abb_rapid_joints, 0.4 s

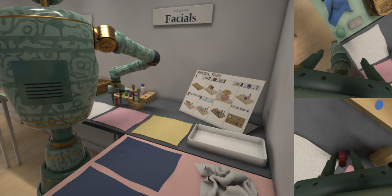R joints 51 66 -82 118 78 -81 81, 345 -309 32, 6 -1 -100, 0 -100 1, 41. L joints 96 25 -94 122 121 -104 130, 344 59 228, 0 0 -100, 0 -100 0, 110. Torso joints 375. Base. Camera -855 -193 448, 91 -26 -31, -27 -96 1
T_ROB_R: MoveAbsJ [50.9,66.2,-81.9,118.2,77.9,-81.4,80.6], vmax, fine, tool0;
T_ROB_R: g_MoveTo 40.8;
T_ROB_L: MoveAbsJ [95.8,25.2,-94.3,121.8,121.0,-104.3,129.5], vmax, fine, tool0;
T_ROB_L: g_MoveTo 110.0;
Set_torso [375.3];
Set_base [0.0,0.0,0.0];

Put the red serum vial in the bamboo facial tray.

T_ROB_R: MoveAbsJ [50.8,66.2,-81.9,118.1,77.7,-81.2,80.6], vmax, fine, tool0;
T_ROB_R: g_MoveTo 26.8;
Set_base [0.0,-0.2,0.0];
